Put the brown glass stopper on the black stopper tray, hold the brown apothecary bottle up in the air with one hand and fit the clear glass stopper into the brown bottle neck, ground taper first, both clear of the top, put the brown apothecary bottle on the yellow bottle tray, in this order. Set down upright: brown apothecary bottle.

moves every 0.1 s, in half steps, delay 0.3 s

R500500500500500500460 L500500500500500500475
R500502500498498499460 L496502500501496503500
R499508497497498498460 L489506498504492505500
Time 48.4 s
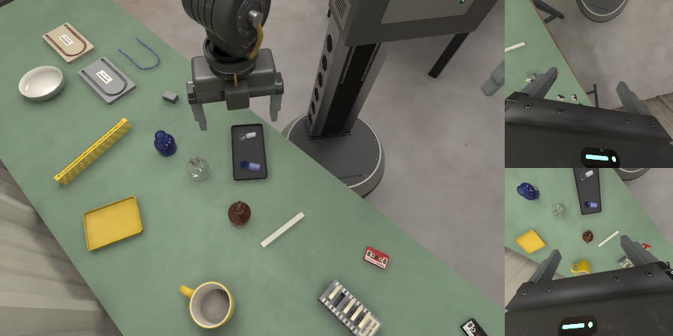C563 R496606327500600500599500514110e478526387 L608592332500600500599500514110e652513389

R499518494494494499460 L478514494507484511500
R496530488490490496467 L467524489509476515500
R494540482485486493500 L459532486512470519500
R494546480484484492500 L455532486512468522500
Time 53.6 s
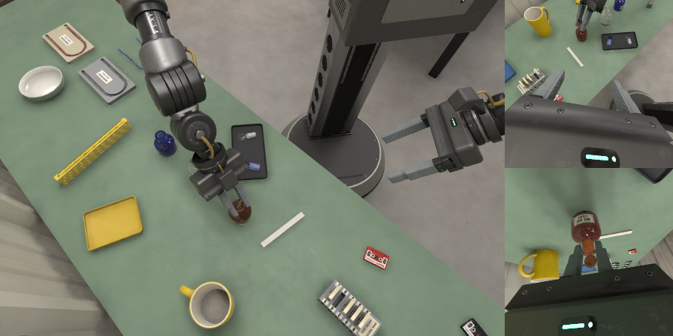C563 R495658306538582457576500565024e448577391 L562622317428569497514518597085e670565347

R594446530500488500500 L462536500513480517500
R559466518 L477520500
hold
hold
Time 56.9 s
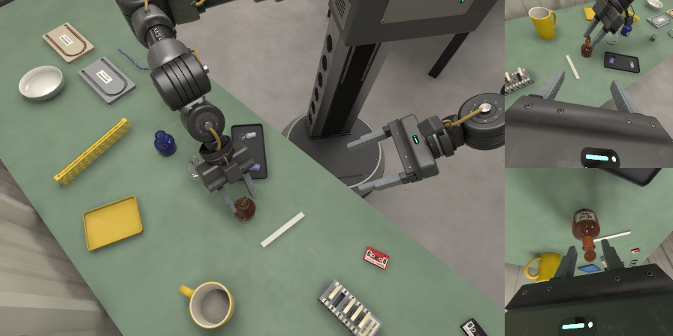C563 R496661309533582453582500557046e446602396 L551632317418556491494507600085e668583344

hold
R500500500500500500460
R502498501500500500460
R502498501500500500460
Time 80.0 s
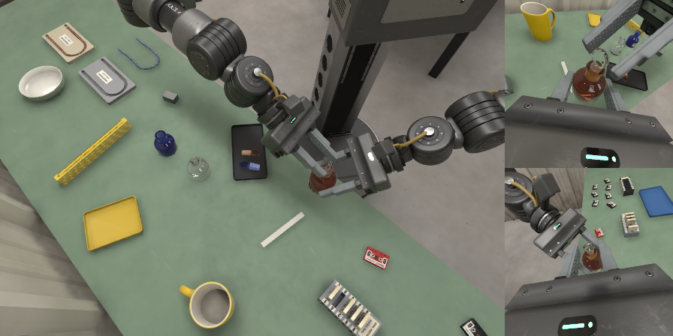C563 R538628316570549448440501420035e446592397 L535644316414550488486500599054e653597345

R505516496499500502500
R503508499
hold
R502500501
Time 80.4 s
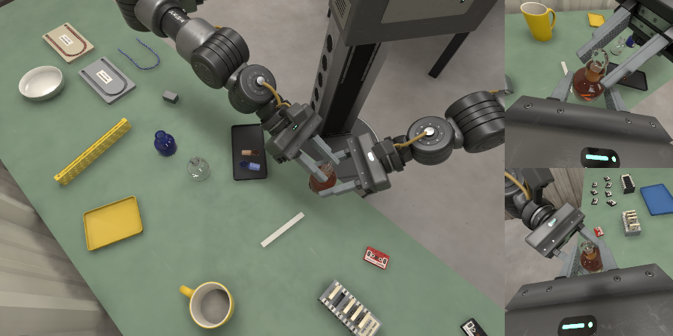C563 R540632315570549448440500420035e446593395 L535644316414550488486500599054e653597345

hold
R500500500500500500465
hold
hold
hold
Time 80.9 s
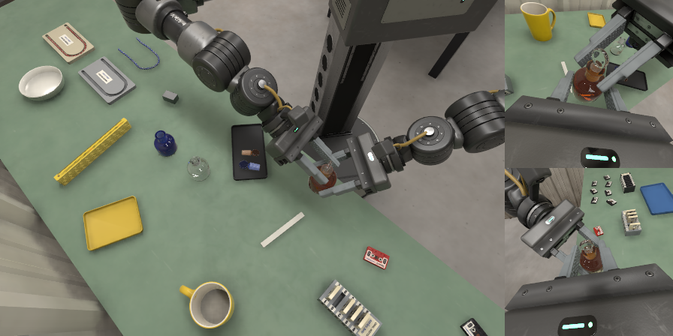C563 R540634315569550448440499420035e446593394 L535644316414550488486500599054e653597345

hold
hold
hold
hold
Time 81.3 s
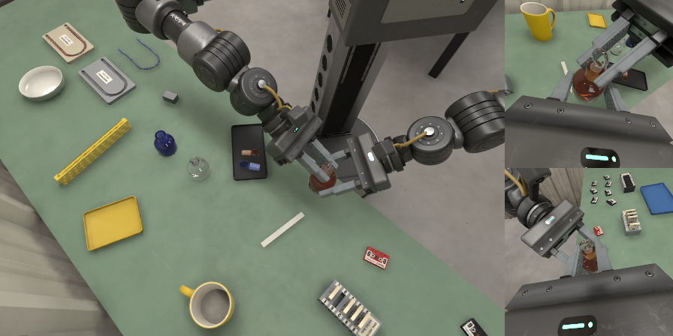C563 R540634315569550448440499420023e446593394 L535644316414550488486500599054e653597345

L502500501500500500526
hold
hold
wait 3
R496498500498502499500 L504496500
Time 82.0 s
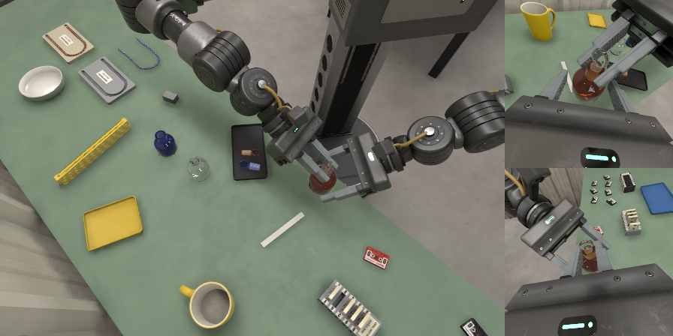C563 R540634315569550448440499420023e446593394 L535644316414550488486500599080e653597345

R483498497498506499500 L513492501
R464500494500512500500 L530482504
R442500488500520500500 L549472509
R422500482500524500500 L560464509
R404502473500526500500 L566462510
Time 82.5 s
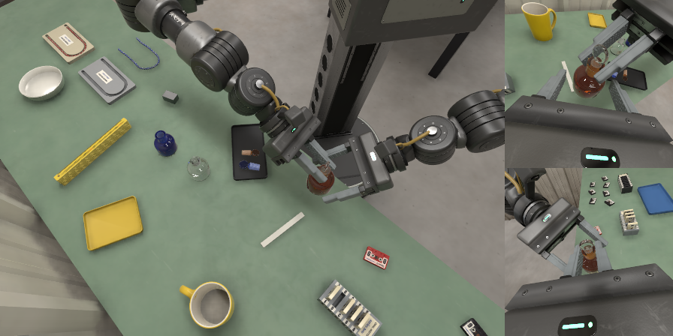C563 R538634314568549446438499421023e446593395 L536643316414550487486500599080e654596344

R389504467500528500500 L558464510
R381506460500528500500 L542474507
R377508459500528500500 L524486503
R375512463502528501500
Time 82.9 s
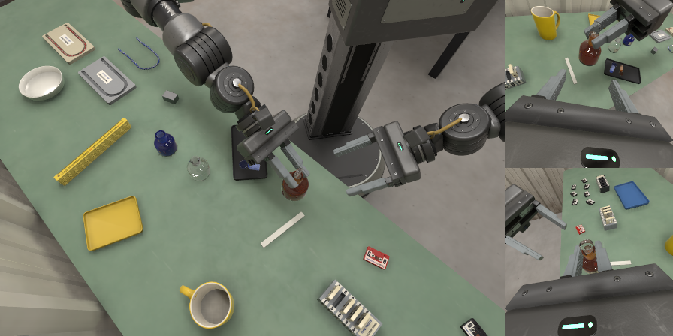C563 R522634310559549436427499432023e444591404 L548636318414550487485500599080e665592344

R375514467500528500500e495500527 L503498499
R375516474500528500500
R374518479500528500500
R374520483502528501500
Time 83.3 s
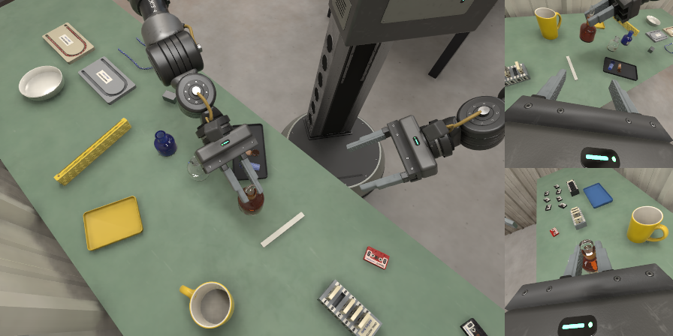C563 R498636303546550427416500446023e443589411 L552634318414550487486500599080e672590344

R373522485500528500500
R374522488500528500500
R372526494500528500500
R372526501500528500500
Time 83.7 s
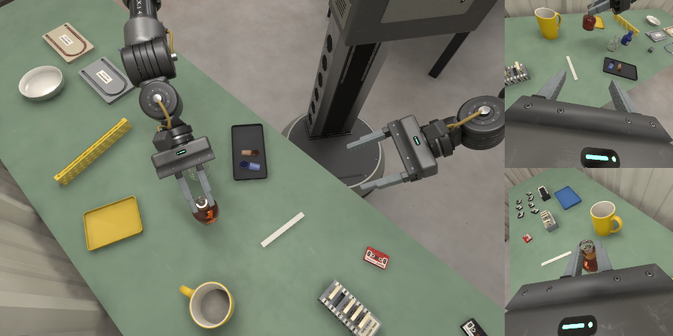C563 R474640299533550420407500462023e443589415 L552634318414550488486500599080e672589344

R375528508500526500500
R374528509500528500500e499508502
R373530511502528501500
R374530509501528503500
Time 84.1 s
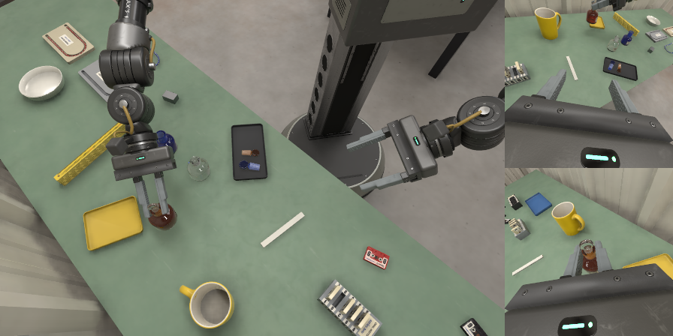C563 R450645298518550415402500480023e443588416 L552634318414550488486500599080e672589344

R388534511502528501500
R410542508500528500500
R442544506500522500500
R472542504499516502500 L502500501
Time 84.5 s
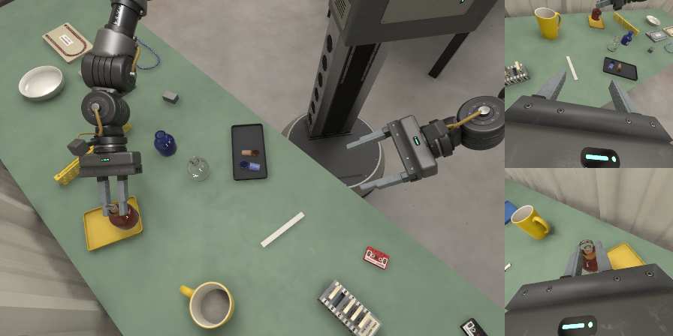C563 R426651300503550414400500497023e443590416 L552634318414550488486500599080e672590344

R493530500
R500518500500504500500
hold
hold
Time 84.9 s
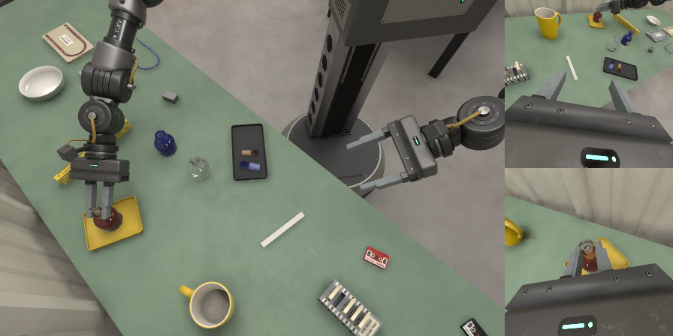C563 R415659301491550414401500510023e443592411 L552634318414550488486500599080e672590344

R502500501
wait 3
R502498501500500500527
hold
hold
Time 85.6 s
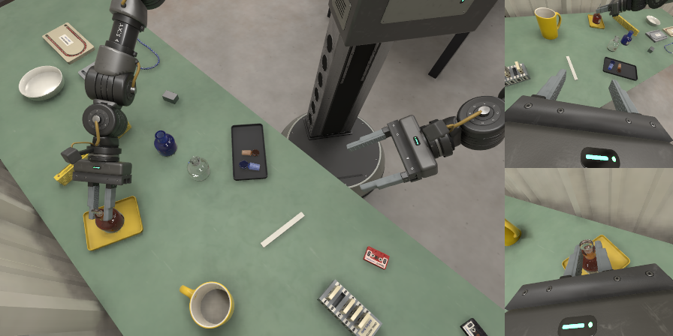C563 R415661301490550414401500511023e443592410 L552634318414550488486500599080e672590344

R500500500
hold
hold
hold
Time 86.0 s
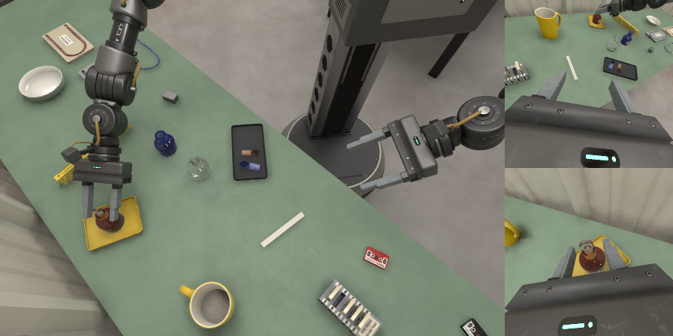C563 R415660301490550414401500511050e443592410 L552634318414550488486500599080e672590344

R500494507
R502486515
R503472530
R507458542500500500530
R506442551e499474570
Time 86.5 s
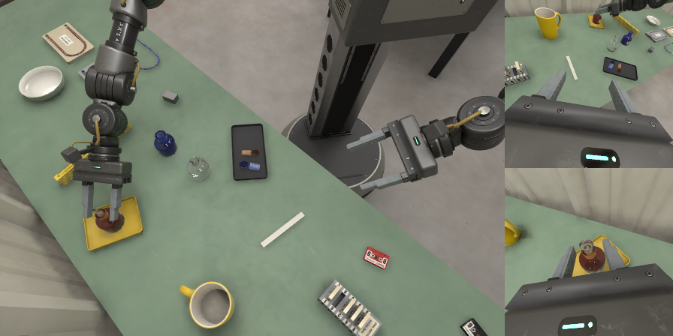C563 R415660301490550414401500511050e443592411 L552634318414550488486500599080e672590344

R508432556e502474577
R508422556e506472581
R506422555
R504436543
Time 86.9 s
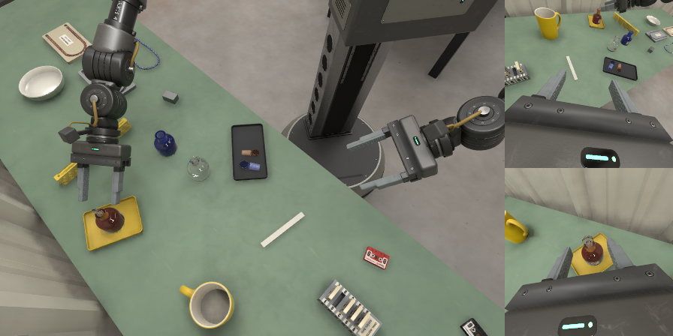C563 R416652309490550414401500512071e443588420 L552634318414550488486500599080e672590344

R504456528 L500500500
R503478514
hold
hold
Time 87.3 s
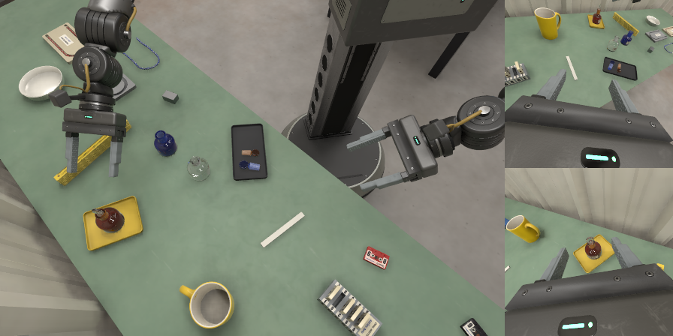C563 R417638319490550414401500512080e444583434 L552634318414550488486500599080e672590344

hold
hold
hold
hold
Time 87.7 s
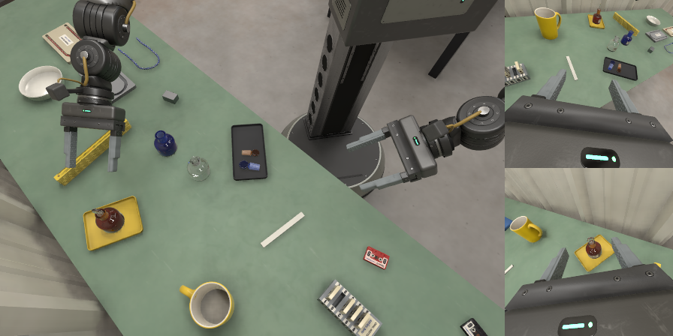C563 R417637320490551414401500511080e445581436 L552634318414550488486500599080e672590344

hold
hold
hold
hold
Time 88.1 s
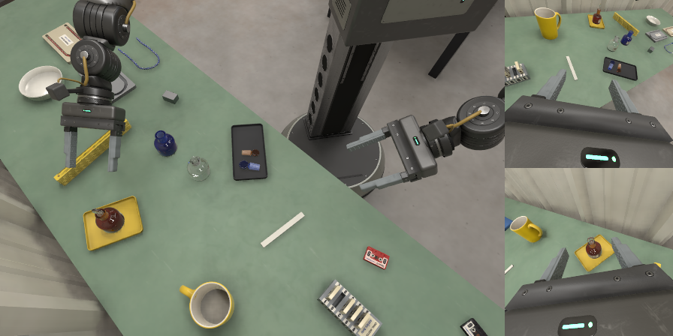C563 R417637320490551414401500511080e445581436 L552634318414550488486500599080e672590344

hold
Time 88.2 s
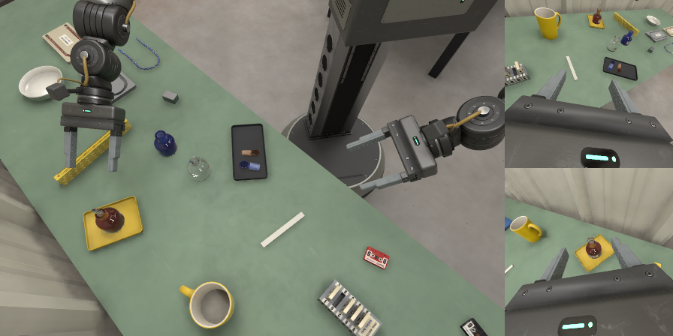C563 R417637320490551414401500511080e445581436 L552634318414550488486500599080e672590344

hold
hold
hold
hold
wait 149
done
